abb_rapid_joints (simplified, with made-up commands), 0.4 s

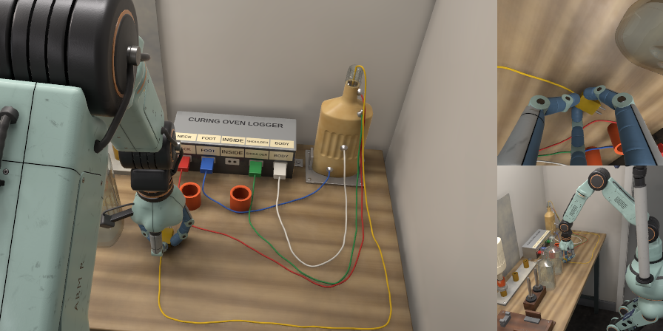R joints -14 33 110 -5 26 2, 437 120 18, 3 1 -100, 96 28 3, 14, tips 0 -9 142, 17 5 144, -17 4 144. Torso joints 257. Base. Camera -41 -185 776, 67 21 -71, 33 -94 3
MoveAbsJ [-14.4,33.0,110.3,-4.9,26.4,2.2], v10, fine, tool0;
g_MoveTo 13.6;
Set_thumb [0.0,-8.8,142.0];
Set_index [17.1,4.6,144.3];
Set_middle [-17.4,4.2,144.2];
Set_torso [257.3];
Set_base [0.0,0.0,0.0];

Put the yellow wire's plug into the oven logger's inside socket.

MoveAbsJ [-12.3,30.1,104.7,-3.6,35.5,-1.2], v150, fine, tool0;
g_MoveTo 0.0;
Set_thumb [0.0,5.0,133.9];
Set_index [-11.5,-6.6,124.9];
Set_middle [11.6,-6.5,126.1];
Set_base [0.1,0.0,0.0];
